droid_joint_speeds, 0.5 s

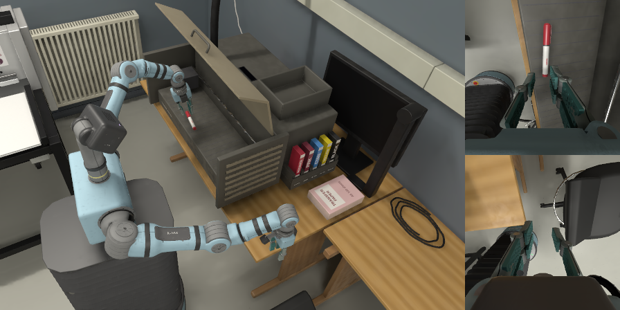R joints 72 11 38 4 -111 -10, 553 -312 867, 1 0 -100, 0 -100 0, 36. L joints -39 137 75 142 -51 -99, 456 485 930, 19 6 -98, 98 2 20, 27. Torso joints 230. Camera 75 -864 2112, 29 62 -73, 92 -38 5

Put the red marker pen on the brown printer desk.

[0.00, 0.00, 0.01, 0.00, 0.00, 0.00, 0.70, -0.24, 0.07, -0.09, 0.21, 0.15, -0.16, 0.77, 0.000]
